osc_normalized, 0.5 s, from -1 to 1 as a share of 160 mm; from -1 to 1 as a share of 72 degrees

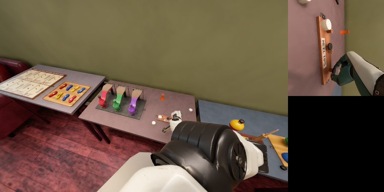R 150 -560 37, -34 -57 -75, 86 -50 0, 9, tips 15 29 124, 15 61 126, 7 44 68, -10 40 59, -21 39 54. Base. Head -44 46. Camera 47 -62 758, 50 -48 -73, -69 -72 0

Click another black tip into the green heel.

[0.096, 0.059, 0.196, -0.004, 0.003, 0.031, 1.00, 0.000, 0.000, 0.000, 0.000, 0.000, 0.000, 0.001, 0.007, -0.019, 0.001, 0.005, -0.009, -0.001, 0.004, -0.007, 0.000, 0.000, 0.000, 0.000, 0.000]
